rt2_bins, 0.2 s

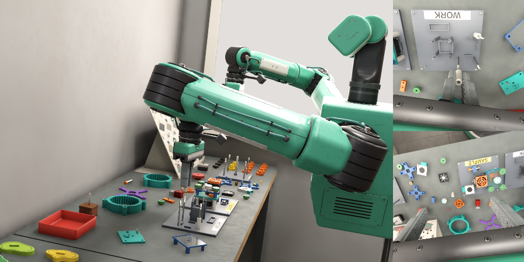R 442 -373 291, 0 0 -100, 0 100 0, 110. L 498 -54 123, 0 0 -100, 17 99 0, 11. Base. Camera 156 1282 493, 23 -96 -15, -96 -25 10

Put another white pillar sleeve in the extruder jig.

0 128 128 128 128 128 128 0 127 127 123 128 128 128 234 128 128 128
